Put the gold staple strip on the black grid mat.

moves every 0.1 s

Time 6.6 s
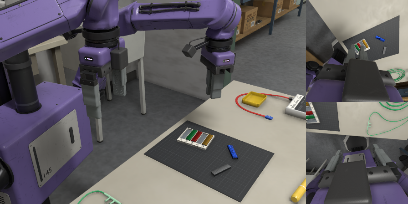C528 R477577390500600500462500408094e406552357 L541596437500600500529500404016e465557468

L493523477500477500500
L493524478500477500500e495502490
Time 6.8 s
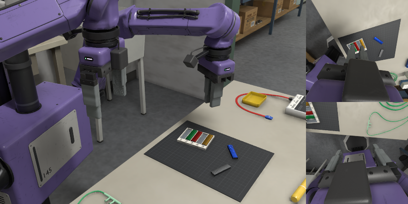C528 R477577390500600500462500408094e406552357 L540601431500600500545500411016e464557464

L494525479500477500500e498501497
L494526481500478500500e501500502
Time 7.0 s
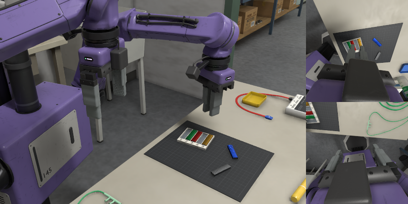C528 R477577390500600500462500408094e406552357 L539605428500600500558500418016e463558463

L495527483500478500500e503500503
L496528486500478500500e503500504
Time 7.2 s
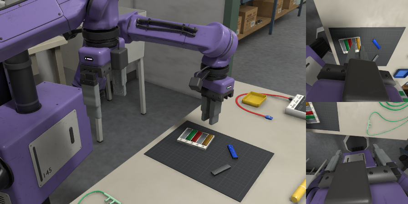C528 R477577390500600500462500408094e406552357 L538610425500600501568501427016e464558464

L497527489499478500500e503500502
L498524493499478499500e503500503
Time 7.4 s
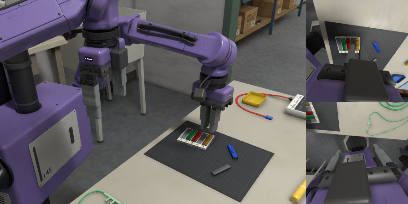C528 R477577390500600500462500408094e406552357 L538615423500600500578500437016e465558464

L498518496500482499500e501500501
L499513498500486500500
